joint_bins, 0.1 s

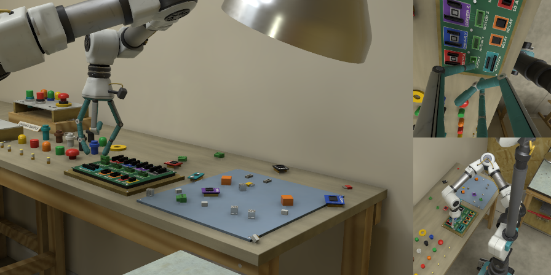R joints 119 33 -120 113 -73 68 89, 412 -58 51, -8 2 -100, -95 31 8, 52, tips 0 -26 199, -38 -22 123, -23 13 199. Torso joints 283. Base. Camera -448 -1244 418, 72 66 -22, 67 -74 2

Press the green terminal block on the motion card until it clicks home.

129 129 129 129 129 129 128 85 128 128 128 128 128 128 128 128 128 128 128 128 128
